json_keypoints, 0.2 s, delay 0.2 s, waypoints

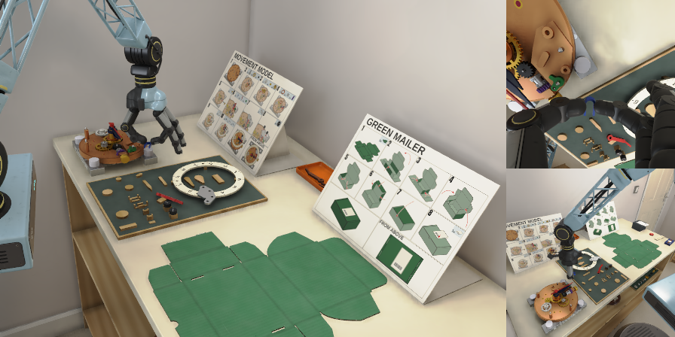R 480 455 87, 0 -9 -100, 92 -38 3, 10, tips 0 -19 158, 30 95 176, 0 15 160, -30 95 176. Base. Camera 290 -1028 804, 29 83 -47, 95 -31 5
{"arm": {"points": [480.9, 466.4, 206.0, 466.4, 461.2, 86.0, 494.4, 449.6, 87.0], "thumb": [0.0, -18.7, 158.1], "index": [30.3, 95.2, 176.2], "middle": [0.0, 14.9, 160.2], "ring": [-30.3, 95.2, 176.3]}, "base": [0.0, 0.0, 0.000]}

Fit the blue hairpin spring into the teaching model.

{"arm": {"points": [456.6, 540.2, 204.1, 445.7, 539.6, 84.2, 457.4, 523.4, 84.8], "thumb": [0.0, -11.7, 154.1], "index": [30.3, 95.0, 176.3], "middle": [0.0, 6.0, 155.9], "ring": [-30.3, 94.7, 176.6]}, "base": [0.3, 0.1, 0.001]}
